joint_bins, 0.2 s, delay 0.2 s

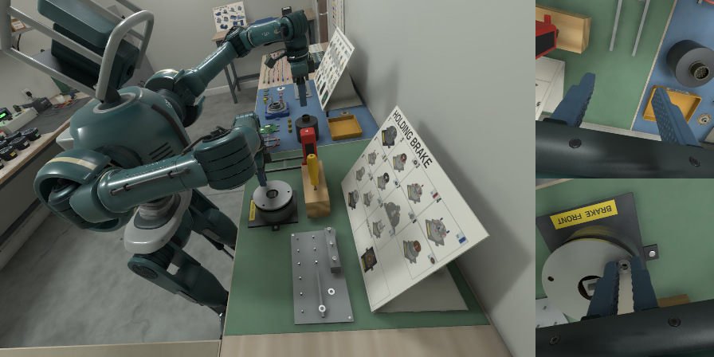R joints 100 -2 -106 104 -84 72 -83, 307 84 92, 0 0 -100, -12 99 0, 15. L joints 112 57 -95 101 -75 100 -128, 445 283 265, 0 0 -100, -12 99 0, 62. Torso joints 423. Base. Camera 526 -527 637, -24 73 -64, 97 14 -20

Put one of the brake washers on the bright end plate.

127 128 127 127 127 128 127 26 128 128 128 128 128 128 128 145 128 128 128 128
